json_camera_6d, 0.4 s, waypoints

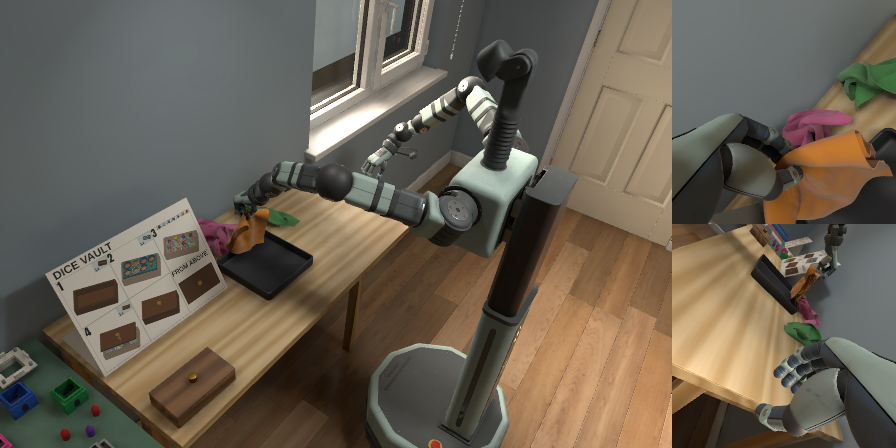R 135 -165 2009, -22 83 50, -79 14 -59, 31, tips 13 17 104, 18 61 105, 3 61 105, -10 61 102. L -273 -24 1675, -13 76 64, 81 45 -37, 1, tips 12 -33 103, 19 -47 104, 5 -46 104, -8 -36 47. Base. Camera 1194, 8 -78 -62
{"right": {"position": [0.135, -0.165, 2.009], "rotation": [0.567, 0.531, -0.629, -0.793, 0.145, -0.592], "gripper": 0.031, "thumb": [0.013, 0.017, 0.104], "index": [0.018, 0.061, 0.105], "middle": [0.003, 0.061, 0.105], "ring": [-0.010, 0.061, 0.102]}, "left": {"position": [-0.273, -0.024, 1.675], "rotation": [0.568, -0.474, 0.673, 0.813, 0.448, -0.371], "gripper": 0.001, "thumb": [0.012, -0.033, 0.103], "index": [0.019, -0.047, 0.104], "middle": [0.005, -0.046, 0.104], "ring": [-0.008, -0.036, 0.047]}, "base": [0.000, 0.000, 0.000]}

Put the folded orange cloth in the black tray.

{"right": {"position": [0.135, -0.165, 2.009], "rotation": [0.568, 0.532, -0.628, -0.792, 0.146, -0.593], "gripper": 0.031, "thumb": [0.013, 0.017, 0.104], "index": [0.018, 0.061, 0.105], "middle": [0.003, 0.062, 0.105], "ring": [-0.010, 0.061, 0.102]}, "left": {"position": [-0.206, 0.058, 1.675], "rotation": [0.567, -0.473, 0.674, 0.802, 0.505, -0.320], "gripper": 0.000, "thumb": [0.013, -0.038, 0.101], "index": [0.020, -0.046, 0.104], "middle": [0.005, -0.044, 0.103], "ring": [-0.008, -0.035, 0.048]}, "base": [0.000, 0.000, 0.000]}
